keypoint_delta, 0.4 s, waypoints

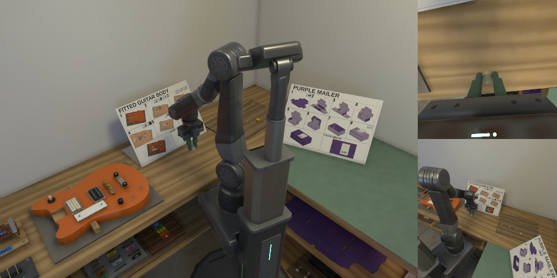R -111 892 1178, 1 100 0, 79 -1 62, 21. Base. Camera 1869, -2 59 81, 100 4 0

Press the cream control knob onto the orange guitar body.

R397500392515500512482501486
